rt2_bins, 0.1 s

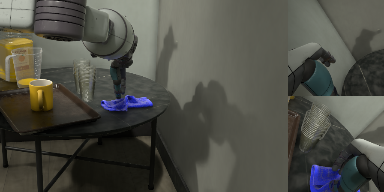R 865 -322 467, 5 1 -100, 68 73 4, 25, tips 21 35 153, 31 81 155, 6 81 154. L 790 100 856, 14 0 -99, -99 0 -14, 119, tips 21 14 152, 30 -130 154, 6 -130 154. Camera -138 -1476 1001, 66 67 -34, 72 -69 4

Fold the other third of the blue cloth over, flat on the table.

0 130 125 128 127 128 150 202 128 128 128 128 128 128 128 128 128 128 128 128 128 128 128 0 128 128 128 128 128 128 128 128 128
